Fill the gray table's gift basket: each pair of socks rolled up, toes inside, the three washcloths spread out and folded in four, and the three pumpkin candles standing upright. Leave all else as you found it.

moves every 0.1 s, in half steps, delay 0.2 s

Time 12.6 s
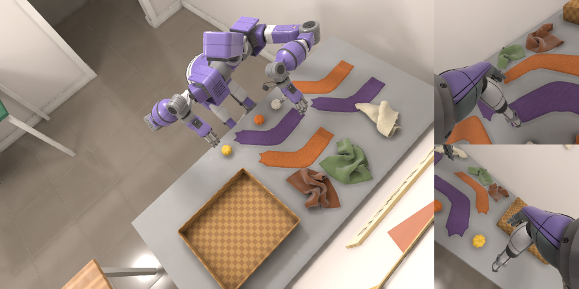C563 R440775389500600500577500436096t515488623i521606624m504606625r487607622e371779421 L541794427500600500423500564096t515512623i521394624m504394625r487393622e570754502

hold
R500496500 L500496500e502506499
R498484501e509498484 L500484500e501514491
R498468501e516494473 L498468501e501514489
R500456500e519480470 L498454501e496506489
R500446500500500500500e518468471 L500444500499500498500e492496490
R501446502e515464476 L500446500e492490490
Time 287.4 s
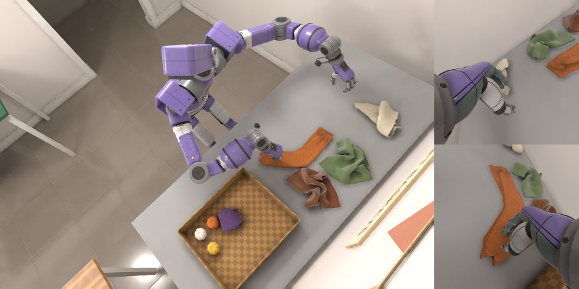C563 R510819377479598503597521487018t513530623i523563627m504562626r487562622e432774344 L601794448500600500430500571052t514487624i521420625m504420626r487419622e538759523

R482508502499500484500t501497501i499502499m500504500r500504500
R482510504500500487500t500497500i499503499r500504500
R482510502498500488500t501497500i499503499m500503499r500504500
R480510503498500488500t501496500i500504499m500503499r500504500
R482510504498500488500m500504500r500503500
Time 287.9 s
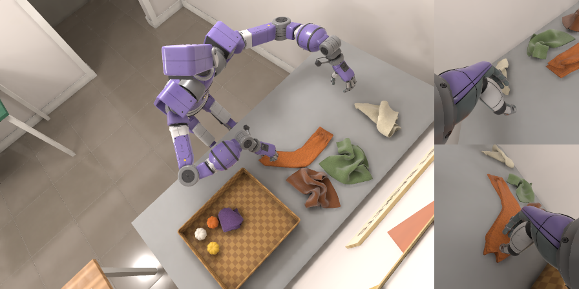C563 R506821377497600501599503487026t514526624i521567626m504567626r487568622e419777342 L601794448500600500430500571052t514487624i521420625m504420626r487419622e538759523

R484512503498500488500t500497500i500503500m500504500r500503500
R488518502499500492500
R494524500
R497526499
R500516500i500501500
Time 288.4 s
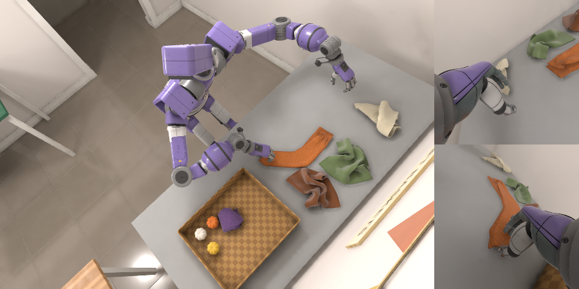C563 R503824378506600499599494487034t515522624i521571625m504572625r487572622e410779343 L601794448500600500430500571052t514487624i521420625m504420626r487419622e538759523

hold
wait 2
R500502500
R500504500
R500506500
R500506500
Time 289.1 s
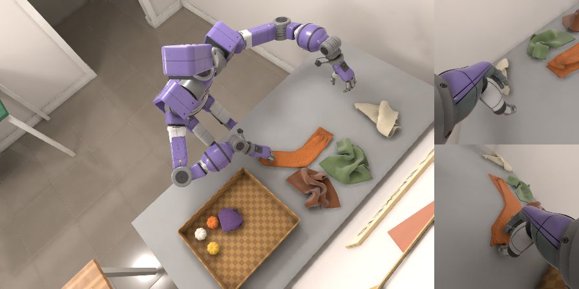C563 R503827378506600499599494486035t515522624i521572625m504572625r487573622e410780344 L601794448500600500430500571052t514487624i521420625m504420626r487420622e538759523

R500506500
R500506500
Rt500499501i500500501m501500501
hold
Rt500503500i500498500m500497500r500497500
R502506499t501505499i500497499m500498499r500493500
R504504501t501512498i500494499m500496499
R506504500t502517496i500491498m500495499
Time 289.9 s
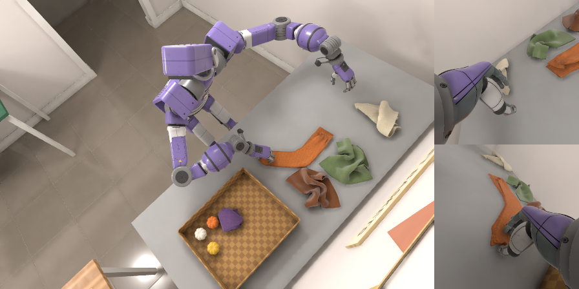C563 R503827378506600499599494487034t515522624i521571626m504571625r487572622e410780344 L601794448500600500430500571052t514487624i521420625m504420626r487419622e538759523

R506502498r500498500
R506502498t501514496i500491498m500495499r500497500
R506504498i500493498m500495499r500497500
Rt500507498i499494499r500497500
R504502499t500505499i499494499m500496500r500496500
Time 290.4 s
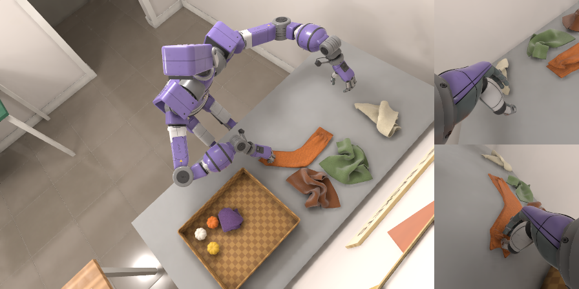C563 R504828378506600499599494487007t517541620i521561623m504565624r487565622e411781344 L601794448500600500430500571052t514487624i521420625m504420626r487420622e538759523

R506502500t500506498
R506504498t501507498i500493498m500496500r500497500
R506504498t501508497i500493498r500497500
R506504498t501509497i500492498m500497500
R506504500r500498500
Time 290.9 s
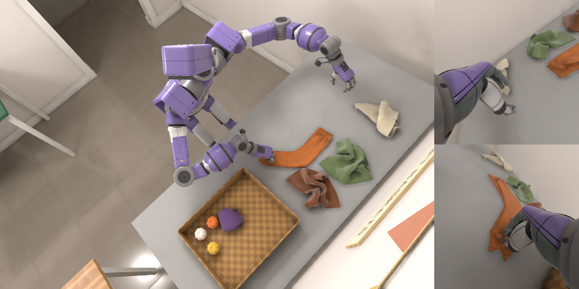C563 R506828378506600499599494487001t516543620i520558624m504559623r487559622e412781344 L601794448500600500430500571052t514487624i521420625m504420626r487419622e538759523

R506504500t501510496i500491497m500497499
R504504499t501511496m500496499r500498500
hold
hold
R500504500500500500500i499491497
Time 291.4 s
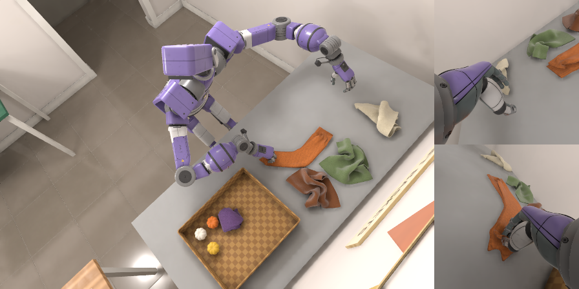C563 R507828377506600499599494487000t517542621i521558624m504558624r487556622e413781344 L601794448500600500430500571052t514487624i521420625m504420626r487419622e538759523

hold
Rt501512496i499490497
Rr500499500
Rt501512495m501496498
R497504499500500500500t501513495i500489496m501495499r500499500
R493500498501500496500r500499500
R491496499500502494500t501512495i500490496
R490492501500502494500t500505498i500493498m500497499r500502500
R492492501498500494500t499494501i500501500m500502500r500507500
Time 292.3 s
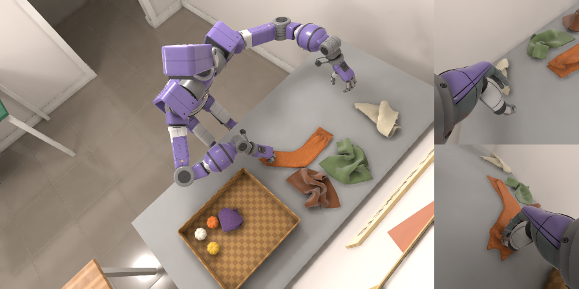C563 R506827377509600499599491487000t517543622i521558625m505558625r487554622e412781344 L601794448500600500430500571052t514487624i521420625m504420626r487419622e538759523

R496494499499500498500t498490502i500504500m499504500r500508500
R497496499t498488502i500506500m499506500r500507500
R500496500501500502500i500506501r500505500
R498496501501500502500t500495501m500504501r500504500
R498496501501500502500t500496500i500503500m500503500r500504500
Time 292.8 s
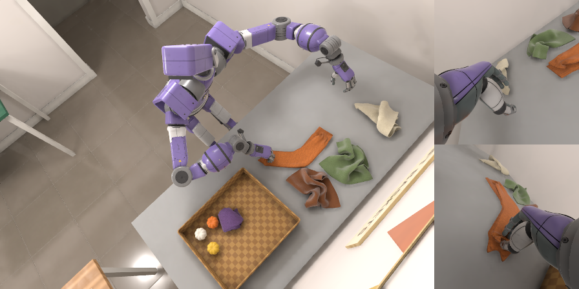C563 R505826377511599498598489486015t515532624i521562625m504562625r487562622e409781344 L601794448500600500430500571052t514487624i521420625m504420626r487419622e538759523

R498498501501500502500t500496500i500503500m500504500r500504500
R498498501501500502500t500496500i500504500m500504500r500504500
R498498501501500502500
R498496501499500503500t500496500i500504500m500504500r500504500
hold
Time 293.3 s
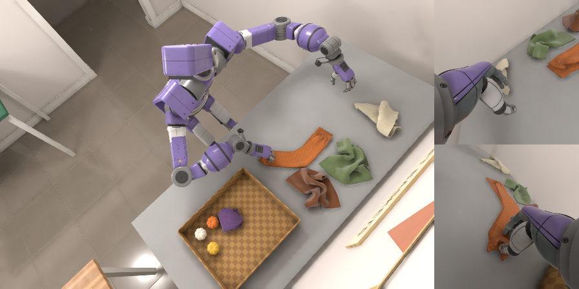C563 R504825377509600499599491486027t515526624i521568626m504568625r487569622e410780344 L601794448500600500430500571052t514487624i521420625m504420626r487419622e538759523

R496500501500500500500t500495500i500504500m500504500r500504500
R494502500501500497500i500503500
R494504500501500496500t501495500i500505500m500504500r500504500
R494506500500500494500
R494510500498500494500t500497500i500503500m500504500r500503500
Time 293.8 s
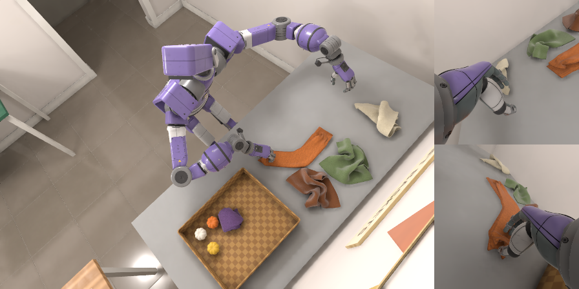C563 R503825378510600499599490486038t515520624i521573626m504573625r487574622e409780344 L601794448500600500430500571052t514487624i521420625m504420626r487419622e538759523

R496512501498500494500
hold
hold
hold
hold
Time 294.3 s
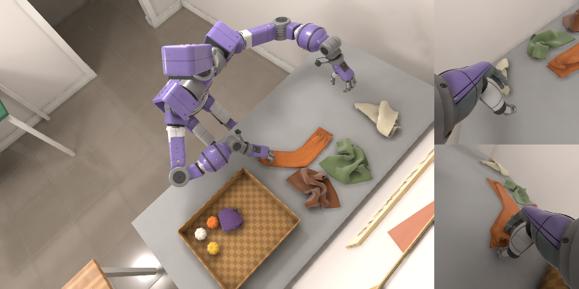C563 R503827378514599498598486486046t515517624i521577626m504578625r487577622e406781344 L601794448500600500430500571052t514487624i521420625m504420626r487419622e538759523

R500504500
R500506500t500499500
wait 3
R500504500
hold
R500502500
Rt500499501
hold
hold
Rt501499500
R502504499501500502500t500501500i500499500m500499500r500497500
R504506499503500508500t501507499i500496499m501498499
R506508498501500510500t501513498i499493499m501496499r500495500
R506506498t502520496i499490498m500494499r500496500
R506504500500500500500i500491499r500496500
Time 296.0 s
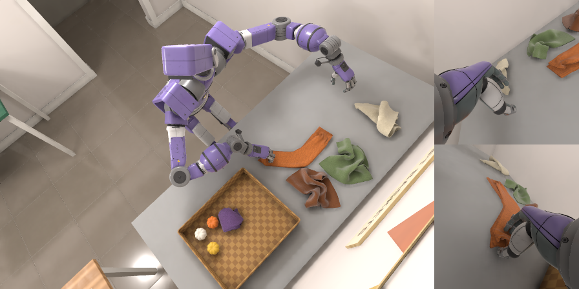C563 R503827378511599499598489486044t515518625i521575625m504577625r487575622e407781344 L601794448500600500430500571052t514487624i521420625m504420626r487419622e538759523

Rt501514496i500490498m500493499r500495500
R504500501499500496500t500510497i500492498m500494499r500495500
R504500499499500496500i500493498m500494499r500495500
R506500498501500496500t500505500i500495500m500495500r500496500
Rt500504500i500496500m500496500r500496500
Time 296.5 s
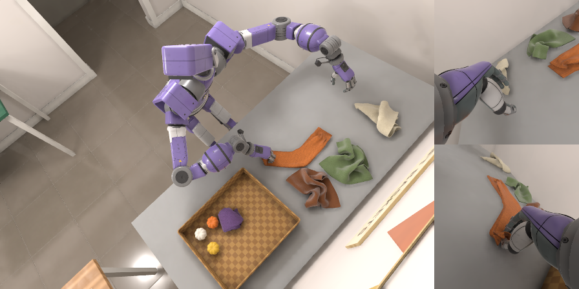C563 R504828378510600499599490486008t517541619i521561623m504568624r487568622e409782344 L601794448500600500430500571052t514487624i521420625m504420626r487419622e538759523

R504502501499500496500t500505499i500495499m500496500r500496500
R504502501499500496500t500507498i500493499m500496500r500495500
R504500501500500494500m500496499
R504500499500500494500t500508497i499492498m500496499r500497500
R502502499498500494500t501509496i499491497m500496499r500497500
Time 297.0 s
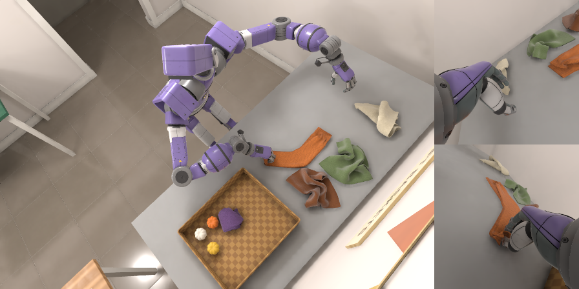C563 R505828377513599498598487486001t517544620i521559624m504562624r487561622e409782345 L601794448500600500430500571052t514487624i521420625m504420626r487419622e538759523

R504502499498500494500
R504502499500500494500t501510496r500498500
R504502499499500492500i500491497m500497499
hold
Ri500490497r500499500
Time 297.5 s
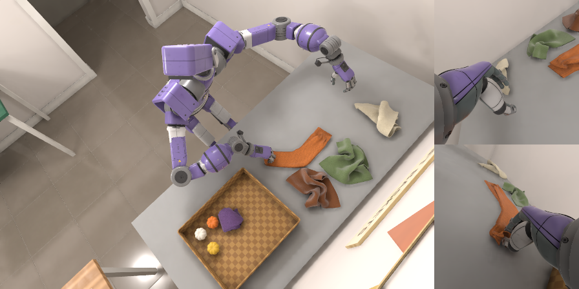C563 R507828377519598498597481486000t516543621i521558624m504559623r487557622e407783345 L601794448500600500430500571052t514487624i521420625m504420626r487419622e538759523

Rt501511496
Rm501497500
Rr500499500
Rt500512495i499489496m500496499
Rr500498500
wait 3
R506492498502500512500
R510484499505500526500
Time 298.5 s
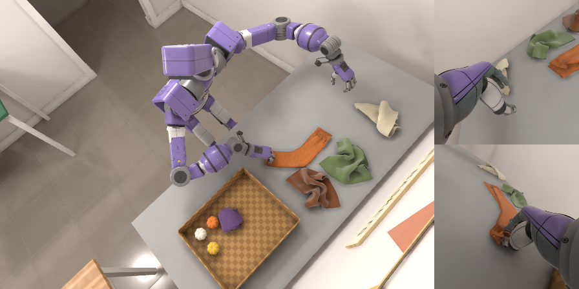C563 R507828377521598497597479486000t517543621i521558625m504557624r487554622e406784346 L601794448500600500430500571052t514487624i521420625m504420626r487419622e538759523

R514478497505500532500
R514480497503500533500
R516480499503500533500
R518482498505500534500
R520484497505500534500
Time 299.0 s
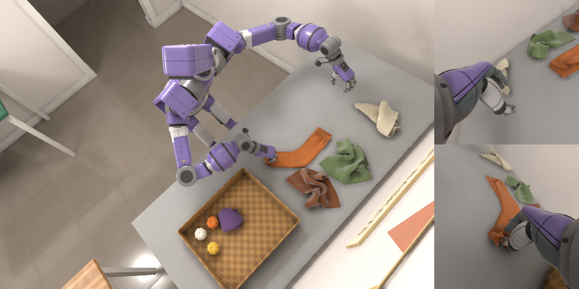C563 R508824377501600500599499486000t517543621i521558625m504557624r487553622e417780344 L601794448500600500430500571052t514487624i521420625m504420626r487419622e538759523

R520486497505500532500
R522490497505500532500e569476510
R524494496505500532500
R526496495503500533500t501513495i499489496
R526498495503500533500
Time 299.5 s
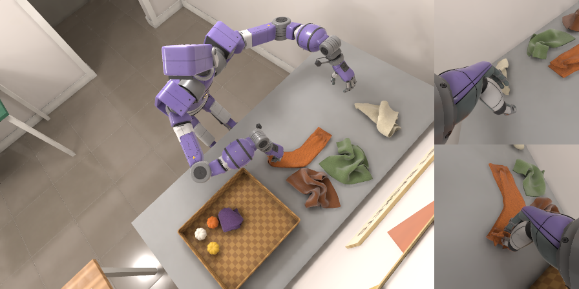C563 R512821376471596504595529487000t517543621i521558625m504556624r487553622e435775345 L601794448500600500430500571052t514487624i521420625m504420626r487419622e538759523

R528502495505500532500m501497499
R530510494504500530500i499488496
R532514494503500528500
R532516494503500528500m500497499r500499500
R528518495503500522500t501514494i499488495
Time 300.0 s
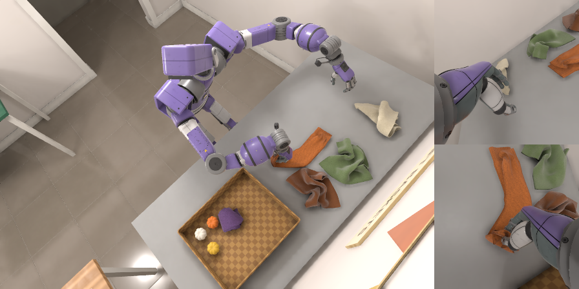C563 R518820375445583508582556489000t517544622i521558625m504556624r487553622e453771353 L601794448500600500430500571052t514487624i521420625m504420626r487419622e538759523

R521520495501500516500m500497499
R513514496
R506506498499500503500
hold
hold
